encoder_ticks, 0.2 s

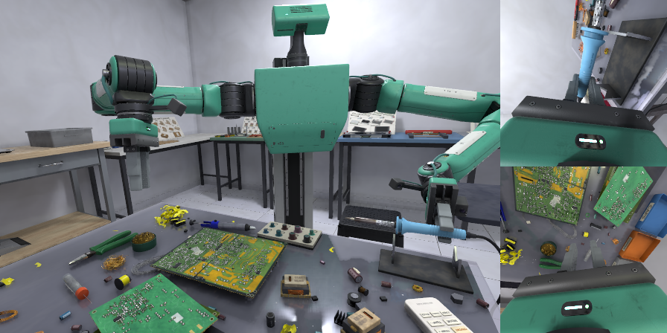R joints 98 70 -95 108 88 -84 -52, 566 -402 206, 17 1 -99, 99 1 17, 26. L joints 68 62 -105 121 -36 -36 18, 584 194 84, 84 -48 -26, -22 14 -97, 19. Torso joints 557. Base. Camera 1044 -173 333, -98 -2 -21, -1 100 -5
3167,2842,973,3282,3049,1089,1457,26,2817,2757,853,3427,1644,1643,2258,19,557,0,0,2048

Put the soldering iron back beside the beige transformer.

3167,2842,973,3281,3049,1089,1457,26,2940,2761,780,3478,1872,1633,2123,0,557,0,0,2048
